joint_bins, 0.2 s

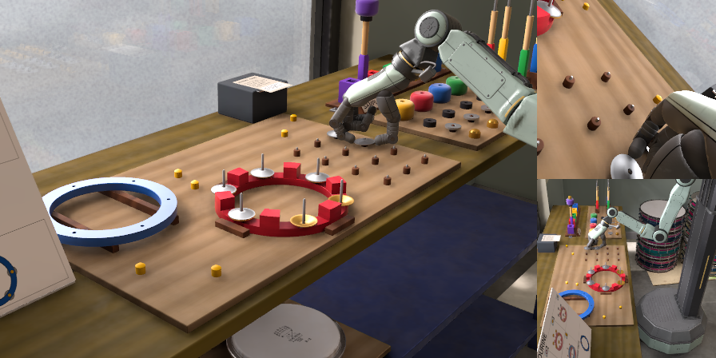R joints 17 8 108 24 -87 -37, 582 -57 794, 0 0 -100, 91 41 0, 22, tips 22 27 129, 23 84 130, 8 53 89, -13 48 79. Torso joints 595. Camera -97 1175 1320, 55 -74 -40, -80 -60 1

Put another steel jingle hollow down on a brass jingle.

128 128 129 128 126 129 39 129 129 127 129 127 127 128 128 126 128 128 126 128
